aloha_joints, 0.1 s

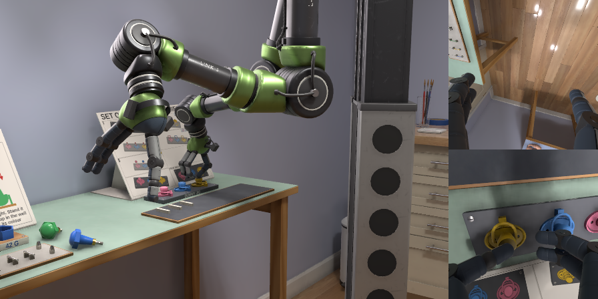R joints 33 7 71 -29 -78 -87, 410 -465 860, 11 17 -98, 49 85 20, 26, tips 0 -20 126, 12 23 131, -12 23 130. L joints 29 -8 119 -35 -111 -63, 367 448 1057, 31 17 -93, -86 47 -20, 126, tips 0 75 145, 12 -74 147, -12 -74 147. Torso joints 827. Base. Camera 68 1386 1264, 13 -98 -16, -99 -13 0
[0.504, -0.139, 2.076, -0.612, -1.938, -1.096, 1.00, 0.000, 0.075, 0.145, 0.012, -0.074, 0.147, -0.012, -0.074, 0.147, 0.580, 0.117, 1.241, -0.507, -1.355, -1.512, 0.21, 0.000, -0.020, 0.126, 0.012, 0.023, 0.131, -0.012, 0.023, 0.130, 0.827, 0.000, 0.000, 0.000]

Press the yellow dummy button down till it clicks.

[0.500, -0.137, 2.076, -0.614, -1.943, -1.095, 1.00, 0.000, 0.075, 0.145, 0.012, -0.074, 0.147, -0.012, -0.074, 0.147, 0.583, 0.130, 1.189, -0.502, -1.321, -1.501, 0.26, 0.000, -0.027, 0.132, 0.012, 0.023, 0.131, -0.012, 0.023, 0.130, 0.826, 0.000, 0.000, 0.000]
